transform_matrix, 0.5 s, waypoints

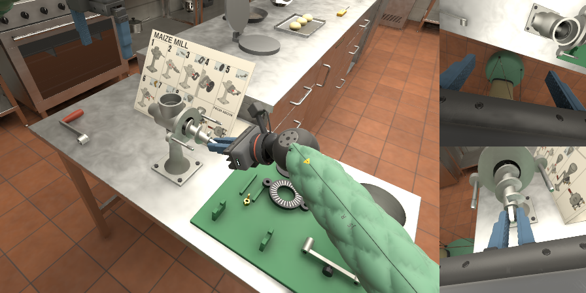R 686 -217 178, 9 90 -44, 100 -10 0, 13. L 641 37 378, 0 0 -100, 0 -100 0, 110. Base. Camera 268 -444 620, 65 33 -69, 49 -87 4
right matrix: 0.045 0.995 0.088 0.686 0.435 -0.099 0.895 -0.217 0.899 -0.002 -0.437 0.178; gripper: 0.013
left matrix: 1.000 0.000 -0.002 0.641 0.000 -1.000 0.002 0.037 -0.002 -0.002 -1.000 0.378; gripper: 0.110
base: 0.000 0.000 0.000

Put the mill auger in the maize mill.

right matrix: 0.047 0.996 0.072 0.689 0.534 -0.086 0.841 -0.204 0.844 -0.002 -0.536 0.189; gripper: 0.000
left matrix: 1.000 0.000 -0.001 0.641 0.000 -1.000 0.002 0.038 -0.001 -0.002 -1.000 0.378
